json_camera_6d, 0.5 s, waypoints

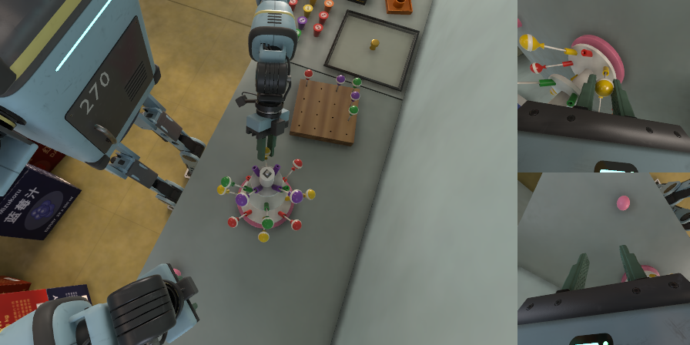R -150 245 553, 0 32 95, -55 -79 26, 50. L 20 -52 763, -5 81 58, 72 -38 58, 25. Base. Camera 1609, -1 -32 -95
{"right": {"position": [-0.150, 0.245, 0.553], "rotation": [-0.835, 0.522, -0.174, -0.550, -0.792, 0.265], "gripper": 0.050}, "left": {"position": [0.020, -0.052, 0.763], "rotation": [-0.694, -0.447, 0.565, 0.719, -0.380, 0.582], "gripper": 0.025}, "base": [0.000, 0.000, 0.000]}

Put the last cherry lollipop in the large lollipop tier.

{"right": {"position": [-0.150, 0.245, 0.553], "rotation": [-0.838, 0.517, -0.171, -0.545, -0.797, 0.261], "gripper": 0.050}, "left": {"position": [0.020, -0.049, 0.765], "rotation": [-0.694, -0.446, 0.565, 0.718, -0.378, 0.585], "gripper": 0.047}, "base": [0.000, 0.000, 0.000]}
